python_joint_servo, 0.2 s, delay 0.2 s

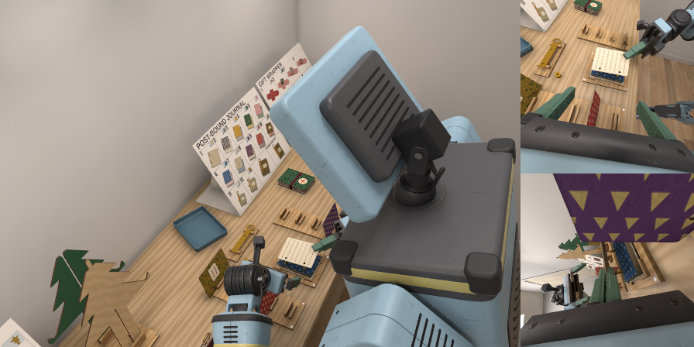R joints -19 41 -8 126 110 -16 0, 320 -189 66, 69 70 -20, -10 -19 -98, 1. L joints 52 27 -51 120 -114 74 -23, 367 -15 130, 0 -70 -71, -100 0 1, 110. Torso joints 472. Base. Camera 21 598 1056, 40 -66 -64, -89 -46 -7
right.servo_j([-0.333, 0.712, -0.145, 2.204, 1.913, -0.284, -0.002])
right.gripper.move(0.001)
left.servo_j([0.911, 0.475, -0.892, 2.087, -1.991, 1.286, -0.399])
left.gripper.move(0.110)
torso.move(0.472)
base.move(0.000, 0.000, 0.000)

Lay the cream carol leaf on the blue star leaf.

right.servo_j([-0.328, 0.666, -0.135, 2.175, 1.929, -0.325, -0.048])
right.gripper.move(0.000)
